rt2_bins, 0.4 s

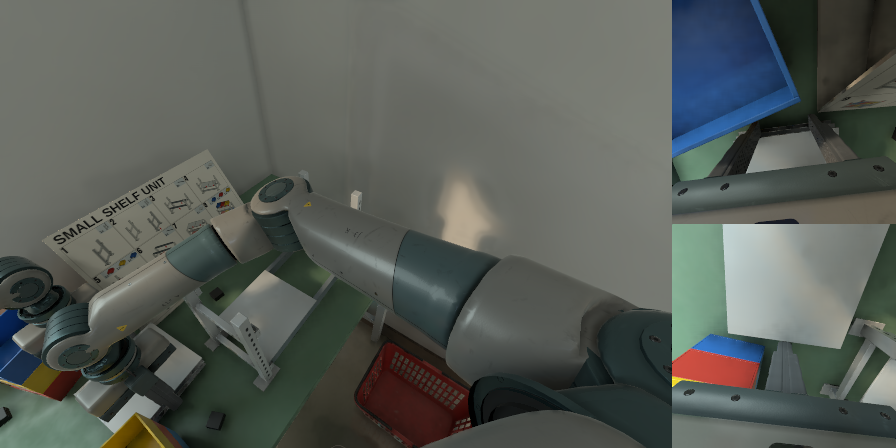R 410 189 49, -13 -10 -99, 58 -81 0, 0. L 575 307 49, -5 -4 -100, 58 -81 0, 80. Base. Head -26 45. Camera 130 -32 701, 64 -31 -70, -44 -90 0

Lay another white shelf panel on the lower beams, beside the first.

0 133 132 134 128 128 128 255 122 124 134 128 128 128 95 128 128 128 128 128
